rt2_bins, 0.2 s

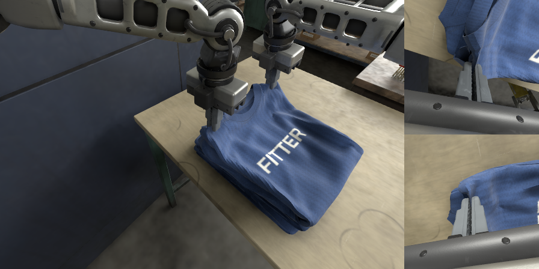R 589 -197 943, 13 -16 -98, -76 -65 1, 3. L 425 -26 944, -1 -1 -100, -65 -76 1, 3. Base. Head 0 49. Camera 118 0 1256, 66 0 -75, 0 -100 0

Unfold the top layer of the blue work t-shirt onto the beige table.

0 121 121 133 130 127 128 253 121 122 134 129 127 128 250 128 128 128 128 128
